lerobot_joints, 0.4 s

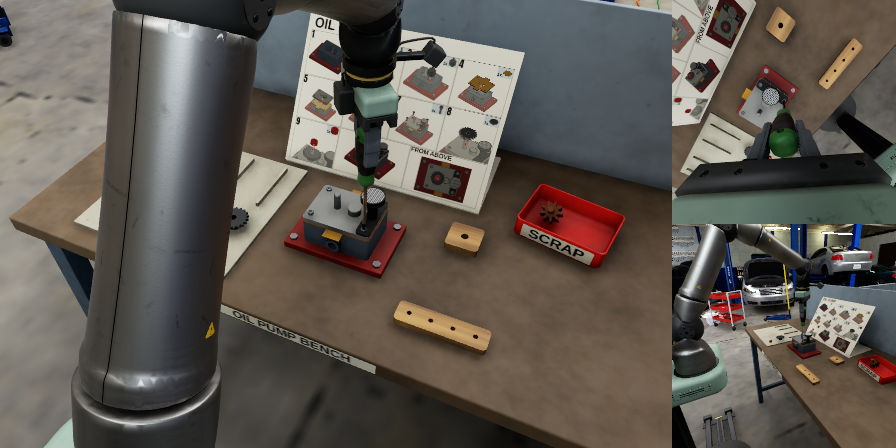R joints -4 24 -1 95 0 61 -127, 563 29 244, 0 0 -100, -76 -65 0, 33. Torso joints 586. Camera -47 -217 741, 64 31 -70, 43 -90 -1
{"j1.pos": -3.7, "j2.pos": 24.2, "j3.pos": -0.7, "j4.pos": 94.6, "j5.pos": 0.3, "j6.pos": 61.1, "j7.pos": -127.4, "grip.pos": 30, "t1.pos": 586.4}

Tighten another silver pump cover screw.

{"j1.pos": -10.8, "j2.pos": 24.7, "j3.pos": -10.1, "j4.pos": 94.6, "j5.pos": 4.9, "j6.pos": 61.2, "j7.pos": -78.2, "grip.pos": 1, "t1.pos": 586.2}
